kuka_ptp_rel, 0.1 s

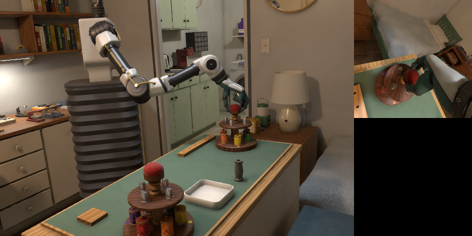R joints 23 33 89 31 -75 4, 551 -422 174, -1 0 -100, 100 -8 -1, 41, tips 15 19 124, 25 74 125, 6 75 125, -10 43 56, -22 42 51. Torso joints 446. Base. Camera 115 -1718 479, 14 96 -24, 99 -16 -7

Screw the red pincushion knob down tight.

PTP_REL {A1 1.41, A2 -3.52, A3 -1.59, A4 -9.44, A5 -2.74, A6 9.64}
GRIP(26.3)
